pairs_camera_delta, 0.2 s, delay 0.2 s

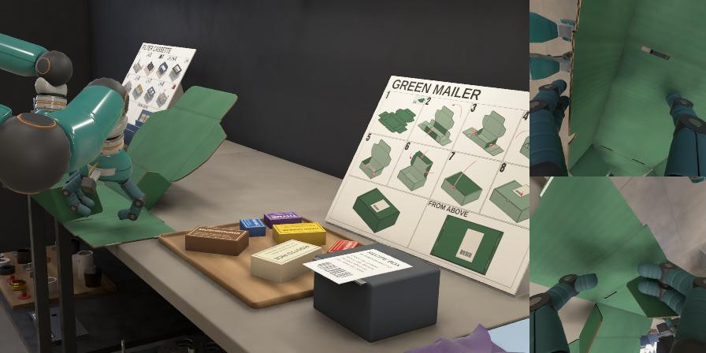R -283 68 1270, -13 80 58, -98 -19 4, 46, tips 0 -32 130, 12 30 131, -12 32 131. L -447 15 1452, -8 100 -1, 67 7 74, 126, tips 0 73 146, 12 -72 146, -12 -72 147. Base. Camera 385, 1 -97 -23

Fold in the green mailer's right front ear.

R: position x=-24 y=-17 z=+40 rotation rx=-7.5 ry=+15.8 rz=+13.5 grip=-1 thumb thumb_x=+0 thumb_y=+0 thumb_z=+0 index index_x=+0 index_y=+0 index_z=+0 middle middle_x=+0 middle_y=-1 middle_z=+0 | L: position x=-4 y=+10 z=+0 rotation rx=-2.2 ry=-0.4 rz=+2.4 grip=-13 thumb thumb_x=+0 thumb_y=-8 thumb_z=+3 index index_x=+0 index_y=+0 index_z=+0 middle middle_x=+0 middle_y=+0 middle_z=+0
